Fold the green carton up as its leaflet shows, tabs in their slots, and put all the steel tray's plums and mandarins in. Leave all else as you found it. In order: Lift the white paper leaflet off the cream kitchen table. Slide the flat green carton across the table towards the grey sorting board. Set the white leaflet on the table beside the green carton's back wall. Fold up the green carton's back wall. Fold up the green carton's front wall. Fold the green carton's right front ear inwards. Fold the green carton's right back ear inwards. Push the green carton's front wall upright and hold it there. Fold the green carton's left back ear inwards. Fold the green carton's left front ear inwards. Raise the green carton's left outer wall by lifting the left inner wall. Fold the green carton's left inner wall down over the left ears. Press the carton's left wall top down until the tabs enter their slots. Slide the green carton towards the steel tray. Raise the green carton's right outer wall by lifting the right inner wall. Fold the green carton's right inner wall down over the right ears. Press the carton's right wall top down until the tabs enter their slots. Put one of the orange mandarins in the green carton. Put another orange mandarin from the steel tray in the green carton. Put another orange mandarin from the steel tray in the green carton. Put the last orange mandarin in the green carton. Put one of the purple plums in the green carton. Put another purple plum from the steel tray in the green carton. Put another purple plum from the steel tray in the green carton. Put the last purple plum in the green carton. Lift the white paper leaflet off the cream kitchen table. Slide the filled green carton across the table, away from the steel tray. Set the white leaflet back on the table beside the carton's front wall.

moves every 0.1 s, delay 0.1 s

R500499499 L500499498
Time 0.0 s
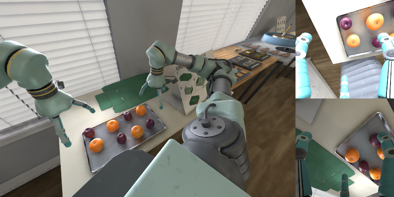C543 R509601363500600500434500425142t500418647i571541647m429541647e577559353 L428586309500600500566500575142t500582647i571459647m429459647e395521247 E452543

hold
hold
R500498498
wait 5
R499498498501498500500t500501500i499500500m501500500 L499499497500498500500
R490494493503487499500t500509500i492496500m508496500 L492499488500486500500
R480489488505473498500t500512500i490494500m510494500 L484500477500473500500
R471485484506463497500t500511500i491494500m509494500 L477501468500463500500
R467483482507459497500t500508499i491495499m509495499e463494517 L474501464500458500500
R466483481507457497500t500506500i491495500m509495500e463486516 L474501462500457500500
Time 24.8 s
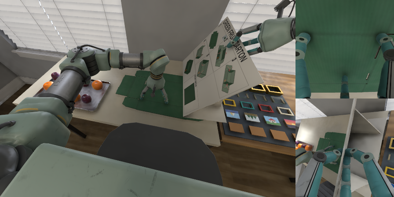C553 R581555355457567560564570468000t500491646i506503646m496507645e637546265 L508625347500600504406501467142t500581647i573457646m429459647e438562337 E512554

L486509436i497506502e487542490
L486509436498500499500e493553486
L486509439498500499500t500496502i497506503e496552485
L489508455i497506503e498541487
L492508472t500496502e498525491
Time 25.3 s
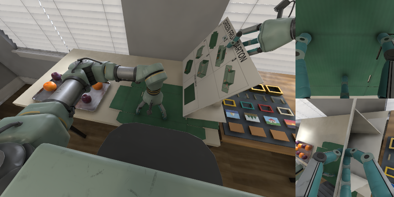C553 R581555355457567560564570468000t500491646i506503646m496507645e637546265 L504626323500600500405500467142t500582647i571458646m428459646e436576333 E512554

Li498507502e498515494
Lm502500501
hold
hold
L497493497
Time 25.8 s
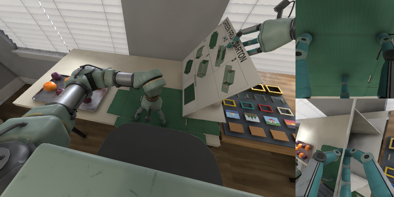C554 R581555355457567560564570467000t500491646i506503646m496507645e637546265 L503626319500600500406500467142t500582647i571458647m428459646e436578333 E512554

R498497500500502500500 L496479501m503500501
R497497505500513500500 L486468510m503501501
R495497511500524500500 L474464520t500501499i500499499m501501500
R492497516500534500500 L459470527t500503499i501495499m499500500
R490496518500538500500 L450477532
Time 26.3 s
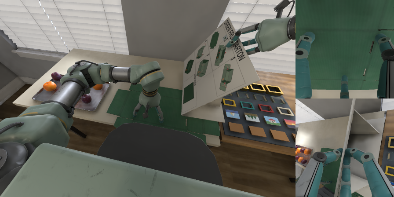C554 R580555357467568565558569458000t500491646i506503646m497507644e635545268 L499617323500600500406500467142t500579648i569464648m430459647e428571334 E512554

R488497519501539500500 L444482535t500503499i501496499
R486497518501540500500 L445485534
R482498517501540500500 L460488525
R477498516501540500500e456462548
R473498515501540500500e447450547 L491497504
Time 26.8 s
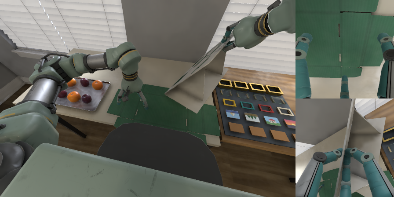C554 R577556365505569573529569433000t500491646i506503646m497507644e624535283 L480611335501600500406501467142t500582647i571459647m429459647e410564329 E512554

R471499516501540500500e437442545
R468498520501540500500e425442544 L499499499
R467499526501539500500e413448542
R466498535501535499500e406461540
R466498542501531499500e401476537
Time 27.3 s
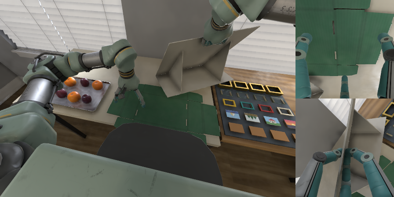C554 R565556373542569559490568428000t500491646i506503646m497507644e595513300 L478611336500600500406500467142t500582647i571459647m429459647e410564328 E512554

R468497544502525499500e407492532
R472498541502519500500
R476499537502515500500
R479501533501513500500
R484511525501511500500
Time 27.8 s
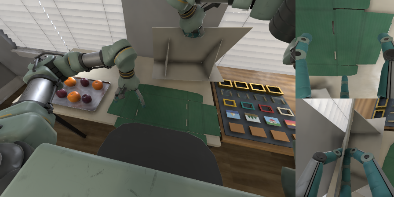C554 R555556388558568544469569434000t500491646i506503646m497507644e567512309 L479611335501600500406500467142t500582647i571459647m429459647e410564328 E512554

R489520517501507500500
R494525507499503500500
R497523499497499500500
R498518491494496499500
R498513485492494499500
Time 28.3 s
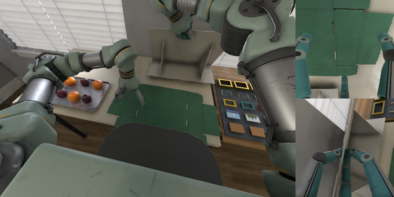C554 R550565395562569537463567436000t500491646i506503646m497507644e552522313 L479611335501600500406500467142t500582647i571459647m429459647e410564328 E512554

R497511482490493499500
R496511482489493499500t500518489i478488483m518486485
R497508486491494499500t500507496i491495494m508495495
Rt500499500i501500500m500501500
Rt500498500i502501500m499502500
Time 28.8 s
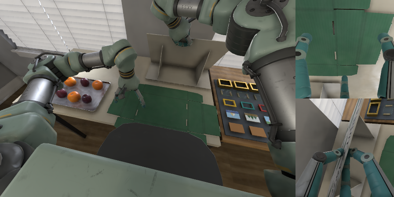C554 R548570390560572533471559425000t500491646i506504646m496507645e555521313 L479611335501600500406501467142t500582647i571459647m429459647e410564328 E512554

Rt500497500i503501500m498502500
Rt500496499i503501499m497501499
Rt500489500i512506500m489504501
Ri514507499m488503501
Ri513507500m488503502
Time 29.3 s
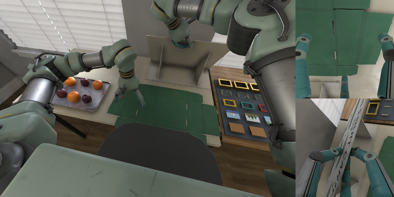C554 R548570389560573533472558424017t500482646i514508646m489510645e555521313 L479611335501600500406500467142t500582647i571459647m429459647e410564328 E512554

Rt500497500i505503500m493501501
Ri500500501m497500501
hold
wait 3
R502498497
L501498499
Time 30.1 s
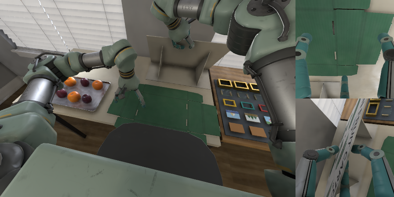C554 R548570389560573533472558424030t500477646i520512647m480512647e555521313 L479611335501600500406500467142t500582647i571459647m429459647e410564328 E512554

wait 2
L501499499
L501499499
hold
R497493496499498500500t500495500i504502500m495502500
R488481491496495499500
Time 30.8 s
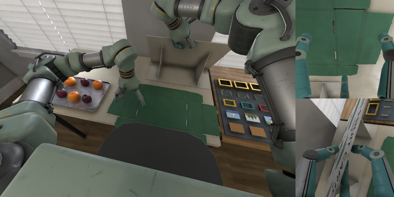C554 R549570389560573533472558424030t500477646i520512647m480512647e556521313 L479611336501600500406500467142t500582647i571459647m429459647e410564328 E512554

R478468485493491499500m496502500
R472460482491488499500
R474463483492489499500
R484475488
R493487493
